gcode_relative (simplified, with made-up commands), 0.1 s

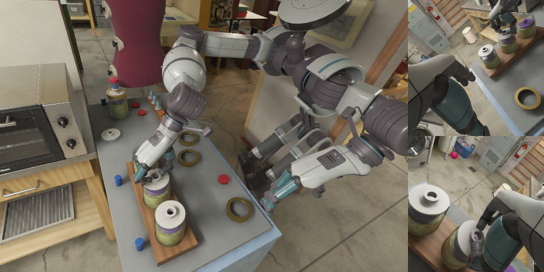R 758 350 142, 1 1 -100, 91 42 2, 15, tips 24 33 133, 26 82 135, 9 55 81. L 449 558 253, -1 0 -100, -100 0 1, 119, tips 22 14 152, 30 -130 154, 6 -130 154. Camera 783 772 673, -27 -71 -64, -96 27 11

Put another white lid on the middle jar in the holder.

T1 G91 G1 X0.8 Y-0.6 Z9.0 A0.0 B0.0 C0.0 S18.4
T1 M100 (thumb) 0.0 -3.2 0.0
T1 M100 (index) 0.0 2.2 -1.0
